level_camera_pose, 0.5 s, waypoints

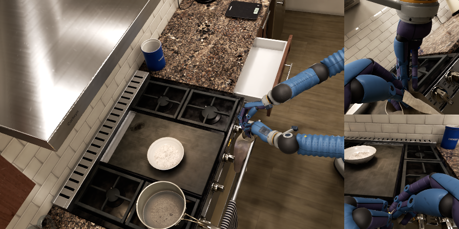R 128 1306 866, -38 76 -53, -78 4 63, 0, tips 13 42 143, 23 47 143, 6 51 144, -11 42 138. L 159 1312 837, -29 86 41, 66 49 -57, 0, tips 9 -37 143, 16 -46 143, 4 -49 145, -11 -42 138. Camera 2310, -14 79 60, 99 17 0
R532826466462576447422504563000t500500500i500500500m500500500r500500500 L540828459471586541566549443000t500500500i500500500m500500500r500500500

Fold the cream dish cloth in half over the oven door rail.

R542841461462576447423506563000t505527494i497485492m500487493 L550846454472587541566548442000t508471495i502519491m501513492r500499500
